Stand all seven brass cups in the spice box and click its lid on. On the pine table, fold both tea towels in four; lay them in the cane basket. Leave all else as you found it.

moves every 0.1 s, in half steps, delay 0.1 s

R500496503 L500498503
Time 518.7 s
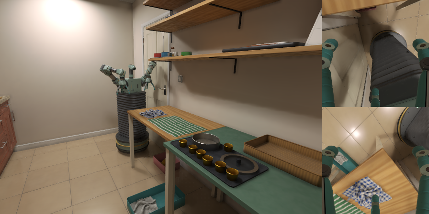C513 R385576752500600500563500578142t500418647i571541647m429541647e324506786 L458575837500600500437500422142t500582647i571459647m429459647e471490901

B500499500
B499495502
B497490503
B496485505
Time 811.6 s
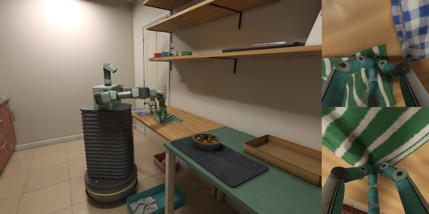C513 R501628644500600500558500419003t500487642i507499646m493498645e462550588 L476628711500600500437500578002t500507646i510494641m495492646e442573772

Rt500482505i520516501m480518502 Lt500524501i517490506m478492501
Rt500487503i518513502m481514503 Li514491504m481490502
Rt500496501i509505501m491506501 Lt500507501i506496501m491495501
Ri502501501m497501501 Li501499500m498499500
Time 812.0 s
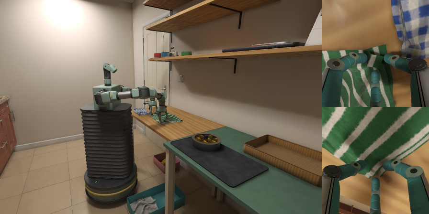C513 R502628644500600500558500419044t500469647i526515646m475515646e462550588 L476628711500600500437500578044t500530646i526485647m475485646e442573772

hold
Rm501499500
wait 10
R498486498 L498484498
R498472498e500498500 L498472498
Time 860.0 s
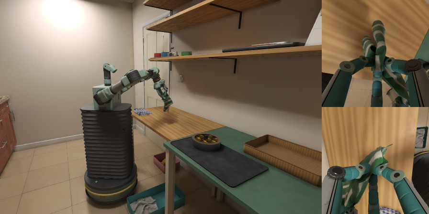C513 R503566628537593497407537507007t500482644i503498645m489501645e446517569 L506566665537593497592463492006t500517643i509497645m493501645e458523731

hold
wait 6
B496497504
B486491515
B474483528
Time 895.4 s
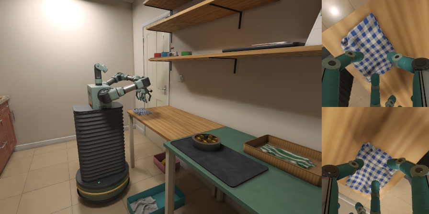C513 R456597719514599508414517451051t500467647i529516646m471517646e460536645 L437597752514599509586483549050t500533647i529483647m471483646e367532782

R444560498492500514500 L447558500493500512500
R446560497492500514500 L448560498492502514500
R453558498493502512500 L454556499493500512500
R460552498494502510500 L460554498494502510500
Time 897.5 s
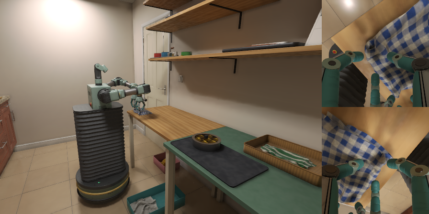C513 R439620719500600500413500451051t500467647i529516646m471517646e461552652 L421620752500600500587500549050t500533647i529483647m471483646e363546788

R498534496 L500534496
R498534496 L500534496501500498500
R497530498 L499530497
R498524496 L498524496
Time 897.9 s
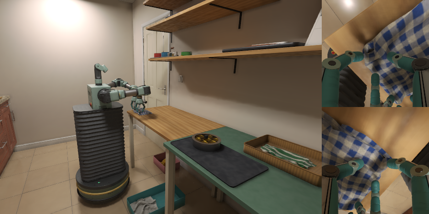C513 R439626719500600500413500451051t500467647i529516646m471517646e461556653 L421626752500600500587500549050t500533647i529483647m471483646e364549789

R499514497 L499514497
hold
R499500497
hold
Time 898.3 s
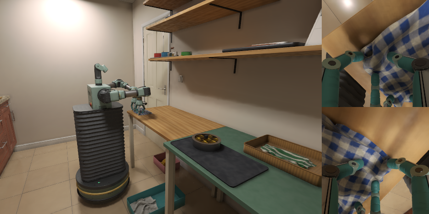C513 R439629719500600500413500451051t500467647i529516646m471517646e461558653 L421629752500600500587499549050t500533647i529483646m471483646e364551789

hold
R499498497 L499498497
R499502497 L499500497
R499504497 L499502497
R499506497 L499504497
R498506499 L499504497
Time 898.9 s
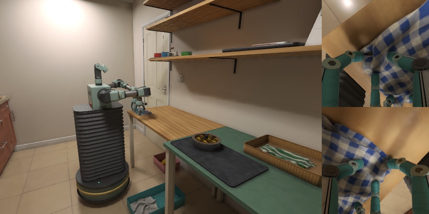C513 R439630718500600500413500451051t500467647i529516646m471517646e461558653 L421629751500600500587500549050t500533647i529483646m471483646e364551789

R498508499 L499504497
R499506497 L499504497
R499506497i500500501m500500501 L499504497
R499504497499498502500
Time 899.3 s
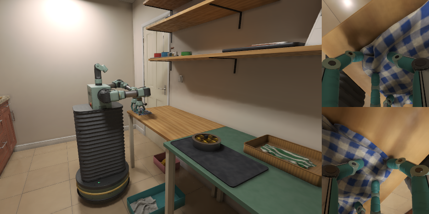C513 R439630719501600500413501451050t500467647i529516646m472517646e461559653 L421630751501600500587499549050t500533646i529483646m471484646e365552789

L498502499i499500500
L498502499
Rm499500500
Lm500499501
Li500500501
hold
Lm500498501
Rt500501500i499499500m500500501 Li498500500m501499500
Rt500505500i495497500m504498500 Lt500495500i495503500m505502500
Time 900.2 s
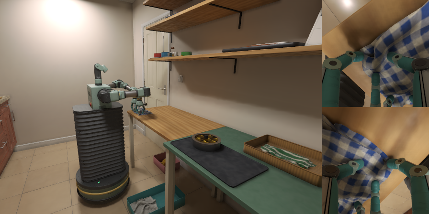C513 R439630719500600500413500451050t500467647i528517647m472516646e461559653 L421630751501600500587499549049t500533646i528484647m472484647e365552789

hold
Rt500505500m505497500 L498504499i495503500
Rt500505500i495497500 Lt500495500i495503500m505502500
Rt500505500m505497500 Lt500495500i495503500m505502500
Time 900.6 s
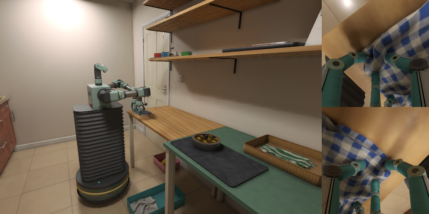C513 R439630719500600500413500451042t500472647i524514647m474515647e461559653 L421630751501600500587499549040t500528647i524487647m474486647e365552789

Rt500505500i495497500m505497500 Lt500495500i495503500
Rt500506500i495497500m506497500 L498504499t500495500i494503500m502501500
Rt500506500i495497500m506497499 Lt500495500i494503500m501500500
Rt500506500i495497500m502499499 Lt500495500i494503499
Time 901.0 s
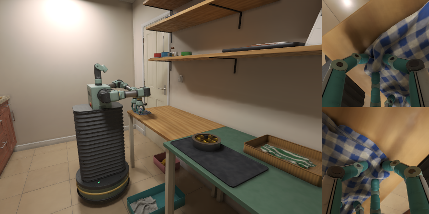C513 R439630719500600500413500450033t500477647i520511647m476514648e461559653 L421630751501600500587499549033t500523647i519489648m475486647e365552789

Rt500506500i495497500 Lt500494500i494503499
Rt500506499i494497499m501500499 Lt500494500i494503499
Rt500506499i494497499 L497502498t500494499i494503499
R499504495t500506500i494496500 L497504498t500498499i494503499
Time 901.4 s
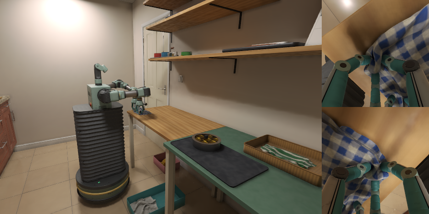C513 R439630719500600500413500451026t500483647i515509647m476514647e461559653 L421630751501600500587499549027t500518647i514492647m475485647e365552789

Rt500505500i495497500m501500500 Li494503499
Rt500500499i495496500 Li494503500
Rt500499499i494496499 Li494503499
Ri494496499 Li497502498m503501499
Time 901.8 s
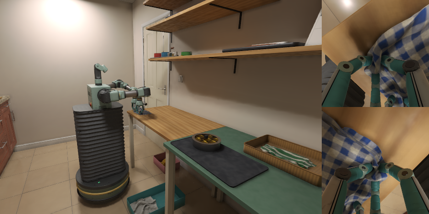C513 R439630719500600500413500451022t500484647i511507648m475514647e461559653 L421630751501600500587499549024t500519647i511494648m475486647e364552789

R499504497i497498499 Lt500489495i486508491m515508494
Rt500510496i487493492m513493495 L498502499t500481490i477513482m525514487
Rt500518491i477487483m524487488 L498502499t500477487i472516477m530516482
Rt500523486i472484476m530484482 Lt500481489i475514480m525513485
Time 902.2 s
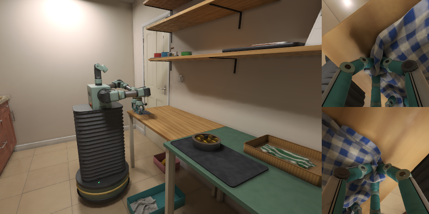C513 R439630719500600500413500451012t500487645i505505645m481510645e461559653 L421631751501600500587500549009t500512644i506495644m482493643e365552789

Rt500521488i476484479m525487485 L498502499i477515481m523510487
R500504496t500519489
R501504494m522490487 L497504501
R501506494 Li477515481
L497504501
hold
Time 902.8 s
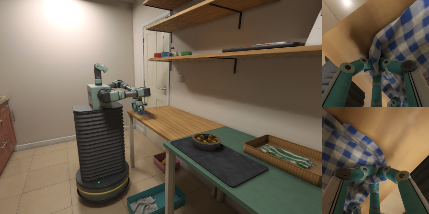C513 R438631719500600500413500450008t500489644i503506644m484507643e461559653 L421631751501600500587499549008t500511644i505495644m483494643e365552789

hold
L497504501
hold
hold
hold
L497506501
hold
R501506494 L497504501
hold
hold
hold
hold
hold
R501504494
hold
hold
R501506494
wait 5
R501504494
hold
hold
R501498494 L497498501
R500490496498502499500 L497490501
R500476496 L498478499501500503500
R499466495 L498464499
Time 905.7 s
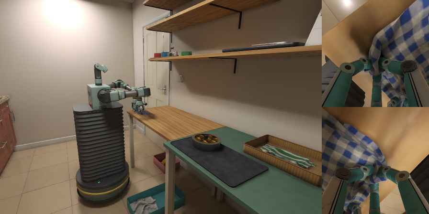C513 R439629719500600500413500451007t500490644i502506644m484507643e461558653 L421630751500600500587500549007t500511643i505495644m484495642e365552789

R500456496 L499456497
R500452496500502500500 L499452497
R504450498 L503450499
R509450501 L505450503
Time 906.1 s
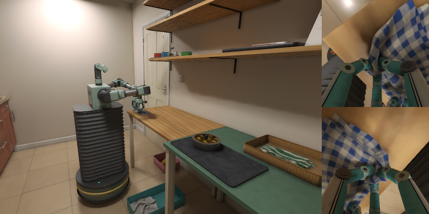C513 R438622719500600500413500451007t500490644i502506644m484507643e460553653 L422622751500600500587500549006t500511643i504495644m485496642e364547788

R514450503 L512450507
R518452505498502499500 L514452508
R519456506 L517456507
R518462505 L514462508
